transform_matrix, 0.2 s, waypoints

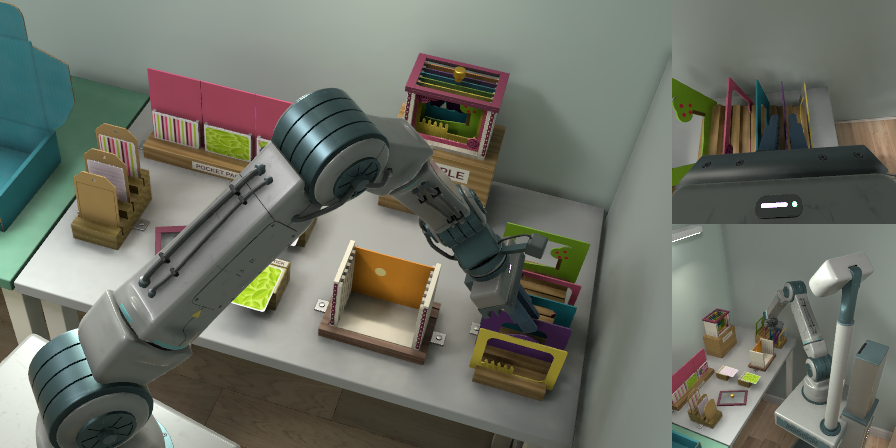R 568 -370 124, 17 -61 -78, -98 -21 -4, 13. Camera -337 -466 1158, 64 30 -71, 48 -87 7
matrix: 0.137 -0.977 0.166 0.568 -0.767 -0.211 -0.606 -0.370 0.626 -0.044 -0.778 0.124; gripper: 0.013

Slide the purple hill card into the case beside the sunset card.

matrix: 0.136 -0.978 0.156 0.569 -0.769 -0.203 -0.606 -0.370 0.624 -0.038 -0.780 0.127; gripper: 0.000
